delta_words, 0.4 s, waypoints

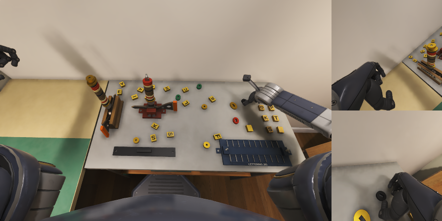R 435 622 421, -11 98 13, 77 0 64, 23, tips 17 20 106, 16 73 108, 6 43 74, -10 40 66, -21 39 60. L -492 331 328, 9 100 -1, -19 0 -98, 26, tips 16 -19 107, 16 -75 108, 6 -44 74, -10 -40 66, -21 -39 59. Base. Head 1 60. Camera 1410, 0 87 50, 100 0 0

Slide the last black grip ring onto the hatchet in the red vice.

R left 6 down 33 away 5 open 1t500500500i500500500m500500500r500500500l500500500 L right 0 close 1t500500501i500500500m500500500r500500500l500500500 B500500500
